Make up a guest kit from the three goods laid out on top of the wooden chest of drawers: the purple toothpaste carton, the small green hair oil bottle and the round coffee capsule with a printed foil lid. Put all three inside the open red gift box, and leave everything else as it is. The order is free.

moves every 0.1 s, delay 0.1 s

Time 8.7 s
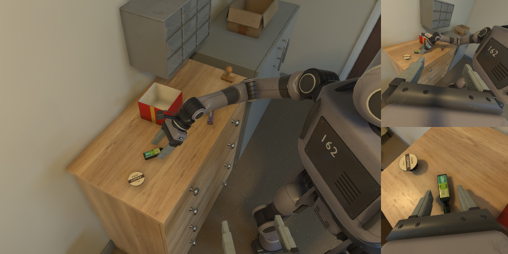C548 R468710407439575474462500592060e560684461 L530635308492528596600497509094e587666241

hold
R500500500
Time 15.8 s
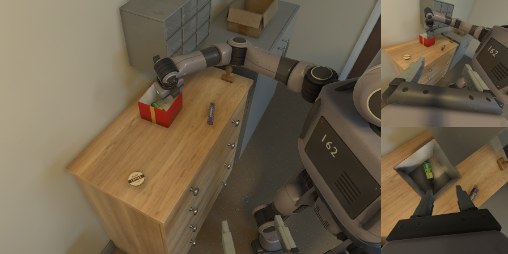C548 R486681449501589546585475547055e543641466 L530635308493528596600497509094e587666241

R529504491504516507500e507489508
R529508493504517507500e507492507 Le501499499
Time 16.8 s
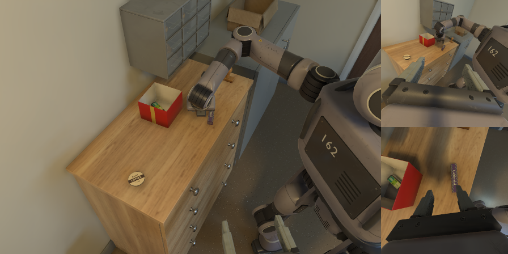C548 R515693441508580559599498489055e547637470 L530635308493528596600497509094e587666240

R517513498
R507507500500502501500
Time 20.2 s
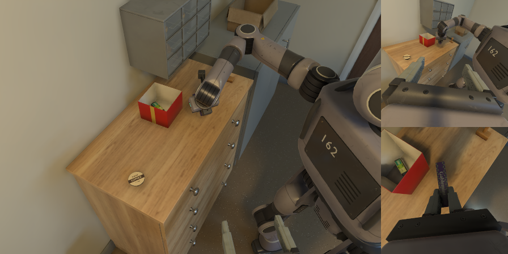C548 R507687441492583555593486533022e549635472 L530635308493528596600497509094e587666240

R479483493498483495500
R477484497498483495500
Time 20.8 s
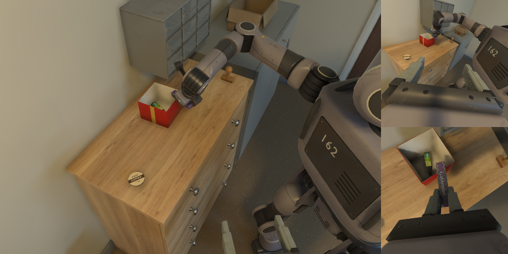C548 R491677441482587546570478568022e547632470 L530635308492528596600497509094e587666240

R475494512498482495500
R475496514498483495500
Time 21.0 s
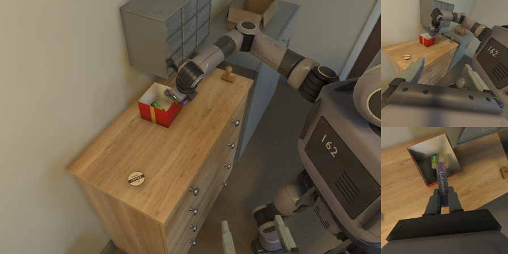C548 R485676443480589542559477577022e548632471 L530635308492528596600497509094e587666240

R475498516498484495500
R475501519499487496500
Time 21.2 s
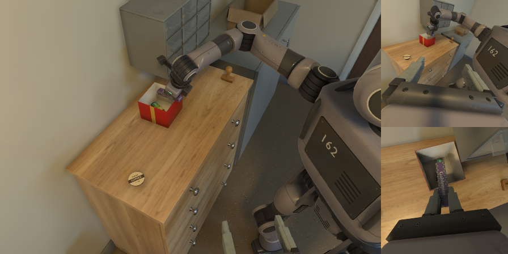C548 R480676447479590538549476584022e548632471 L530635308492528596600497509094e587666240

R477503520500491498500
R485502514500495499500
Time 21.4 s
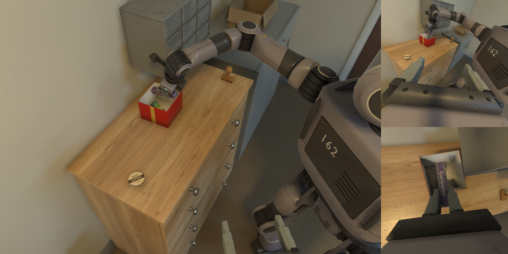C548 R475676451478590537544476586022e548632471 L530635308492528596600497509094e587666240

R494501507
R499501502500499500500e502496501
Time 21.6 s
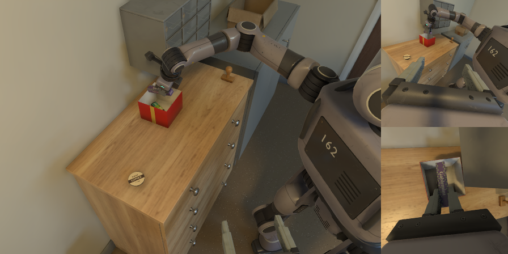C548 R475676452478591536543476587022e548632471 L530635308492528596600497509094e587666240

hold
hold
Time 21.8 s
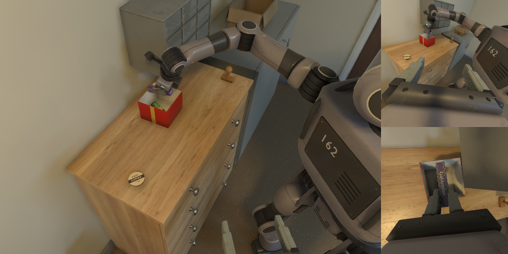C548 R475677452477590536543476587022e548631471 L530635308493528596600497509094e587666240

hold
R498513502
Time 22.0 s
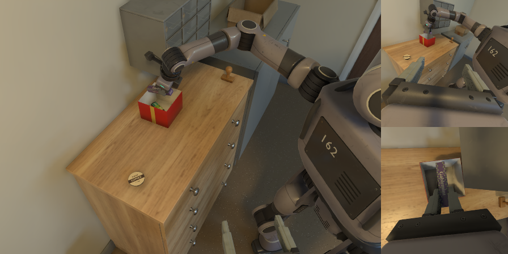C548 R475677452477590536543476587022e548631471 L530635308493528596600497509094e587666240

R497526504
R496535505
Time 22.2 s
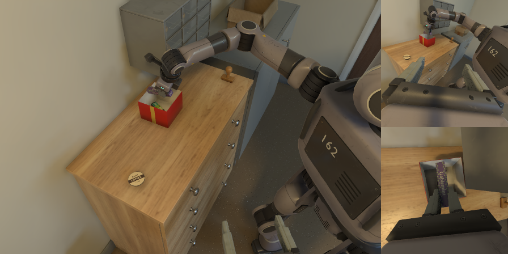C548 R474684453478590536543476587022e548633471 L530635308493528596600497509094e587666240

R496536504
R497533502
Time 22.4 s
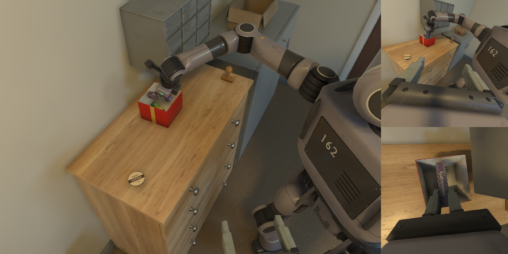C548 R473690454478590536543476587022e547635471 L530635308493528596600497509094e587666240

R498528502500499501500
R498521501
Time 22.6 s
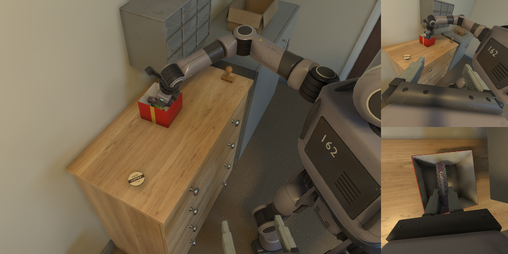C548 R472696454477590536543476587022e547636470 L530635308493528596600497509094e587666240

R499515501500500500513
R499508500
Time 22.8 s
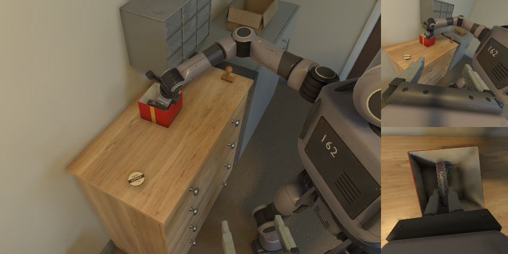C548 R472700455477590536543476587022e546637470 L530635308493528596600497509094e587666240

R500503500
R500501500
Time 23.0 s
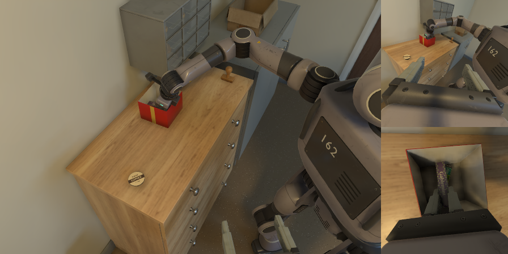C548 R472701455477590536543476587024e546638470 L530635308493528596600497509094e587666240

hold
hold
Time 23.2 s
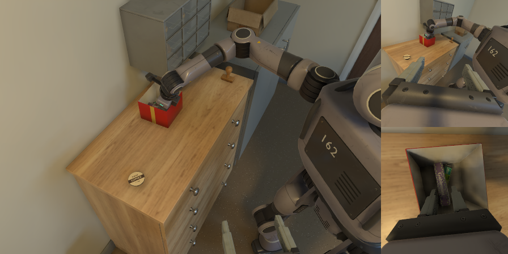C548 R472701455477590536543476587035e546638470 L530635308493528596600497509094e587666240

hold
hold
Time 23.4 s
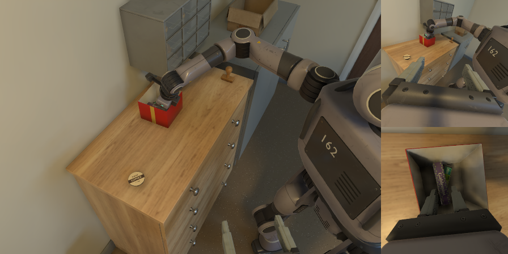C548 R472701455477590536543476587035e546638470 L530635308493528596600497509094e587666240

hold
R501488498
R502474495
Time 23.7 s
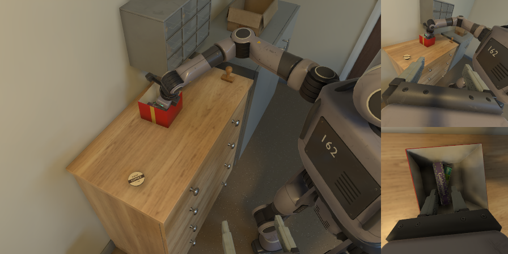C548 R472700455477590537543475587035e546637470 L530635308493528596600497509094e587666240

R502464487
R501463477500499501540
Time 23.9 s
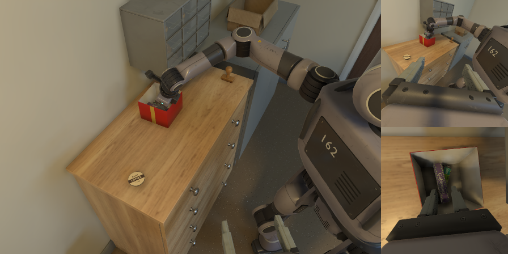C548 R473694453477590536543476587035e546635470 L530635308493528596600497509094e587666240

R497470464499497503540e491487490
R495480455498494504540
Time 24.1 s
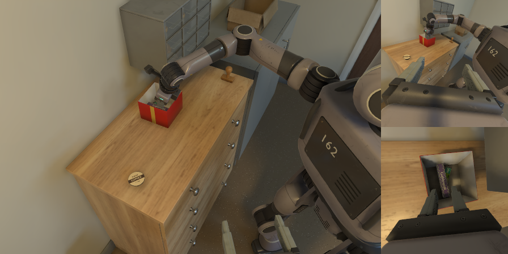C548 R472685445474590535541477588035e545633468 L530635308493528596600497509094e587666240

R493492450497492506540
R492502448496490508540
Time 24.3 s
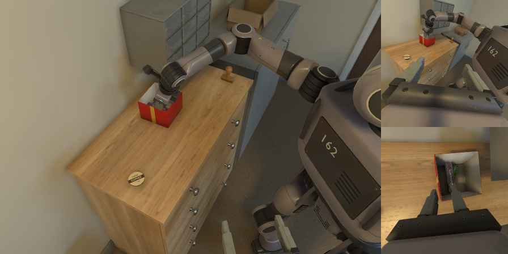C548 R471682434469589532537481591065e542632465 L530635308493528596600497509094e587666240

R493508448496490508523
R493510448496490508500
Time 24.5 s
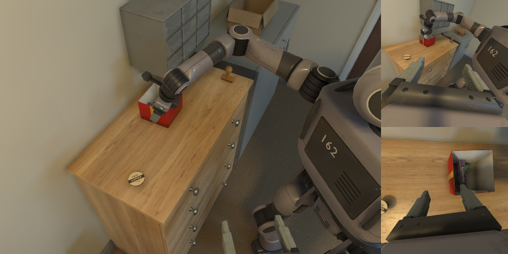C548 R469684423461588527531485594088e539632462 L530635308493528596600497509094e587666240

R493511448496489509500
R493513448496489509500
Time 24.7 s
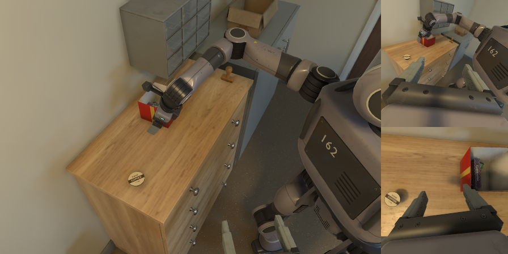C548 R468685415456587523526488596088e536634458 L530635308493528596600497509094e587666240

R493513448496489509500e486504479
R493513448496489508500e486505477
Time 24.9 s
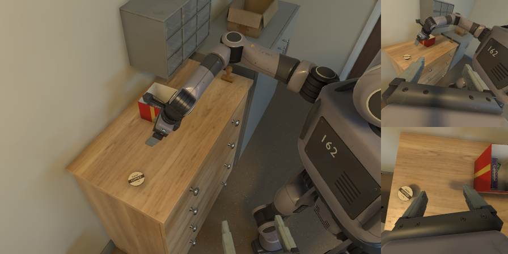C548 R466689401446583515517493598088e533635453 L530635308493528596600497509094e587666240

R493513449496490508500e487506476
R493513451496491508500
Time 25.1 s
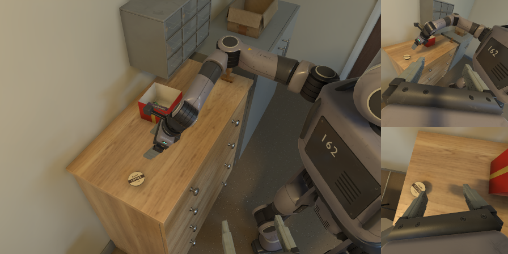C548 R465691392442581510512496599088e530636448 L530635308492528596600497509094e587666240

R494512457497493506500
R494511467498496503500
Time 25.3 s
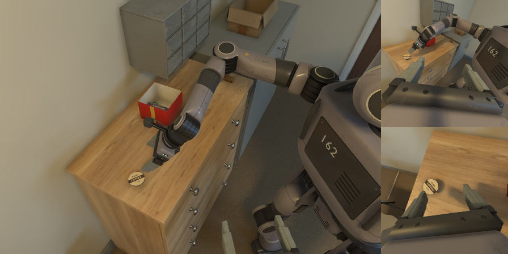C548 R463694380437577504505499600088e527638442 L530635308493528596600497509094e587666240

R496508481
R497504492
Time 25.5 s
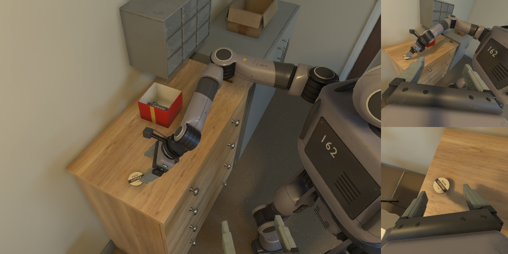C548 R462696376436577503504500600088e526639438 L530635308493528596600497509094e587666240

hold
hold
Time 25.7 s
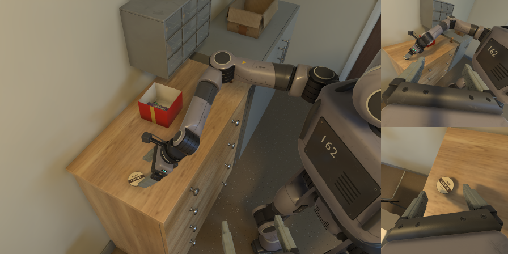C548 R461697375436577502504500600088e525640438 L530635308493528596600497509094e587666240

hold
R493510501
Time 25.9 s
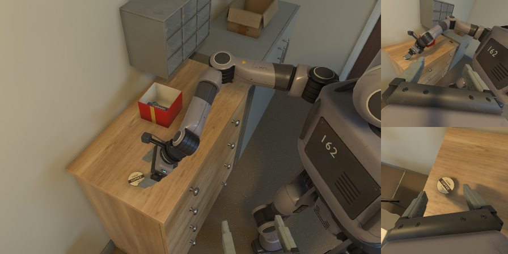C548 R461697375436577502504500600088e526640438 L530635308493528596600497509094e587666240

R485520501
R482526501
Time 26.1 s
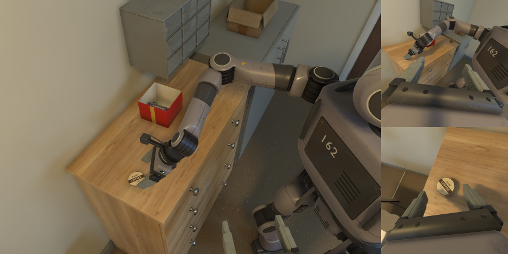C548 R457702375436577502504500600088e525642436 L530635308493528596600497509094e587666240

R482524501
R485520501500499501500
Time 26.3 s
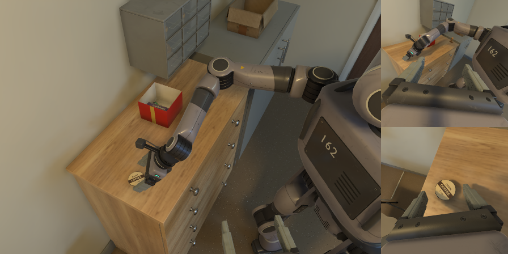C548 R454706375436577502504500600088e525645434 L530635308493528596600497509094e587666240

R489514501500499501462
R494508500
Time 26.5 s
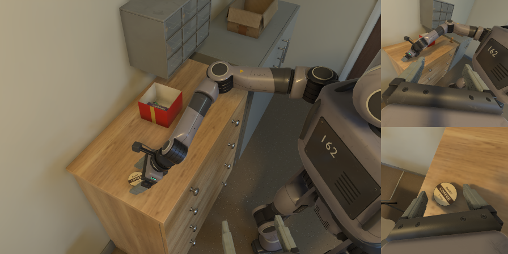C548 R451710375436577502503500600088e524647432 L530635308493528596600497509094e587666240

R497503500
hold
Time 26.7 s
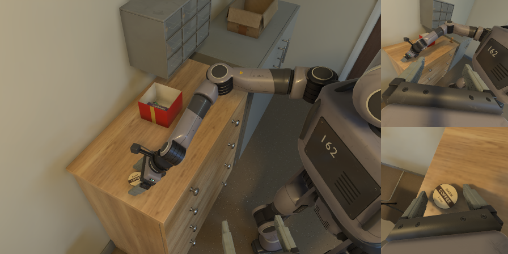C548 R451710375436576502503500600079e524647432 L530635308493528596600497509094e587666240

hold
R500500500
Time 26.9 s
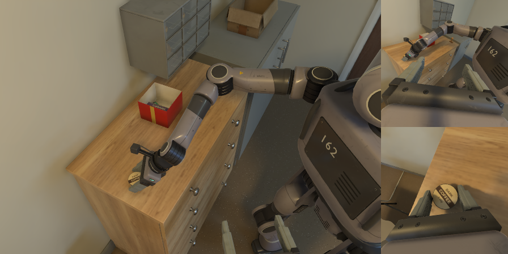C548 R451711375436576502503500600055e524647432 L530635308493528596600497509094e587666240

hold
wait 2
R502490506500500500490
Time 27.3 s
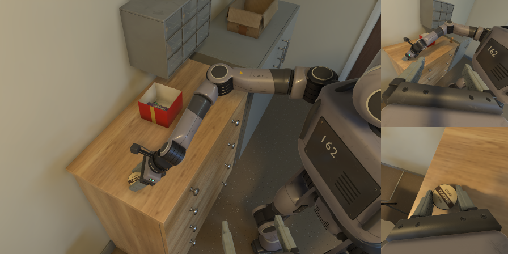C548 R451711375436576502503500600055e524647432 L530635308493528596600497509094e587666240

R505481514500501500500
R508477529500502500500e507483528
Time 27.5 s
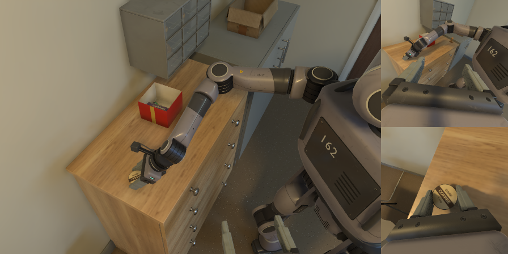C548 R452706378435576502504500600055e525645435 L530635308493528596600497509094e587666240

R512479541501504500500
R514479549502507501500
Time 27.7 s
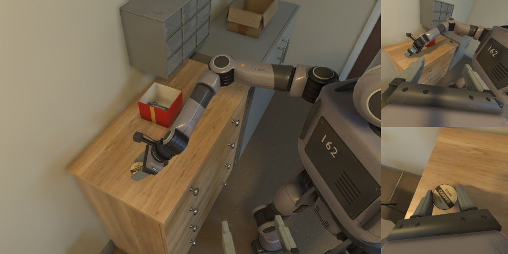C548 R455701389435576505507499600055e528641443 L530635308493528596600497509094e587666240

R515480552503510503500
R515478552503512503500
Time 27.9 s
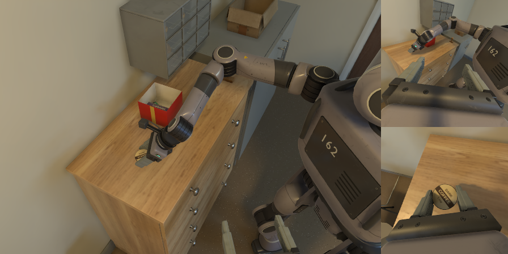C548 R459696400434574512515497599055e531640451 L530635308493528596600497509094e588666240

R515476551503512503500
R515475550503512503500
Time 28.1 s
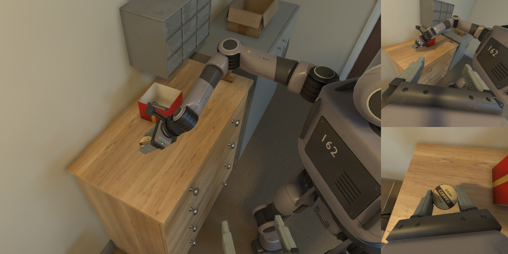C548 R462691411434572519524496597055e536638458 L530635308493528596600497509094e587666240

R515474550504513504500e522491527
R515477551504513503500e524492527
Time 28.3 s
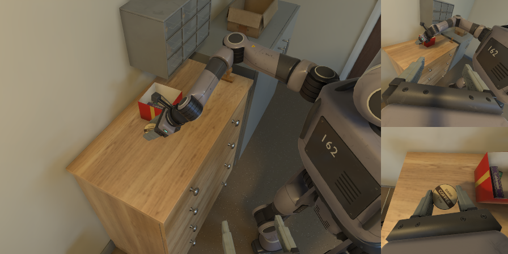C548 R466685422434570527533494594055e541636464 L530635308493528596600497509094e587666240

R516481552503512503500e527496527
R517487553502508502500
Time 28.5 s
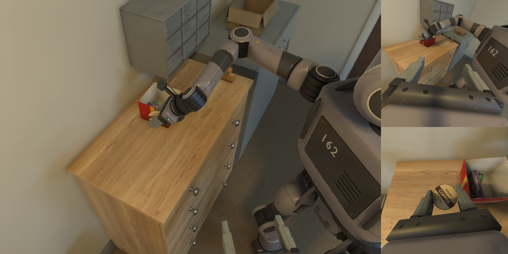C548 R468682430435568532539494592055e547635470 L530635308493528596600497509094e588666240

R517492552502505501500
R515497545
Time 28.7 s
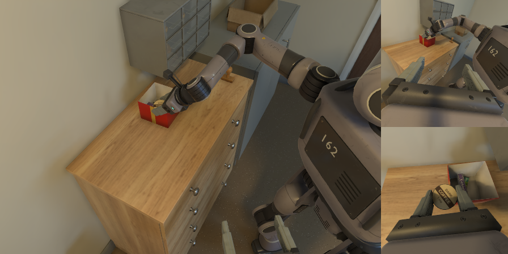C548 R473680444436567536543493590055e555636476 L530635308493528596600497509094e587666240

R512500535
R508500521
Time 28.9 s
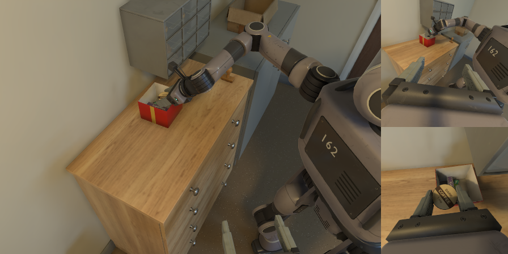C548 R475681450436567536543492590055e561637480 L530635308493528596600497509094e587666240

R503500510
hold
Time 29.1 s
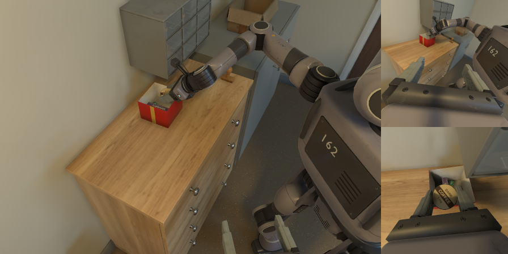C548 R476680452435567537543492590055e563638482 L530635308493528596600497509094e587666240

hold
hold
R496507508
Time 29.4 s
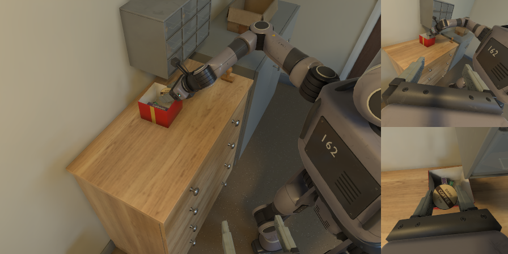C548 R476680452436567537543492590055e563638482 L530635308493528596600497509094e587666240

R491515515
R487524515
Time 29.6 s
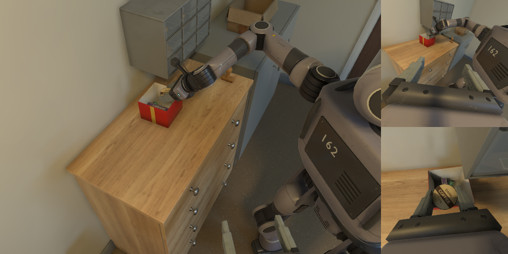C548 R474684455436567537543492590055e564638482 L530635308493528596600497509094e587666240

R486528509
R487526506
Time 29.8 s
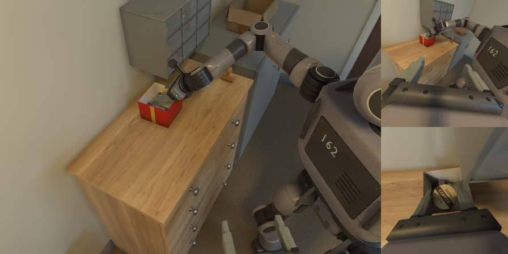C548 R471690458436567537543492590055e562639481 L530635308492528596600497509094e588666240

R489522505
R492517504
